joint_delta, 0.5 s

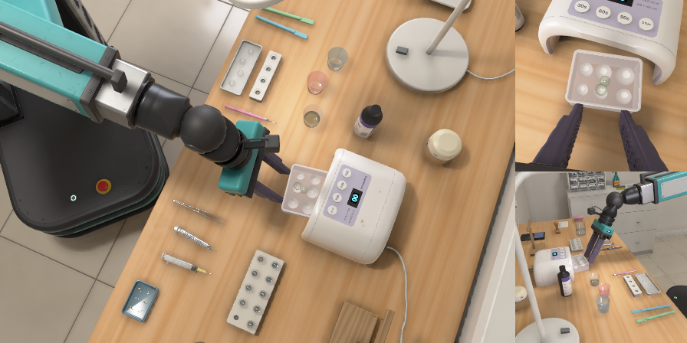R joints -46 81 34 4 -52 -9, 507 501 33, 29 39 -87, 80 -60 0, 49. Torso joints 587. Camera 687 386 944, -24 9 -97, 37 93 -1

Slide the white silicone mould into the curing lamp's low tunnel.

R496482518513592497500
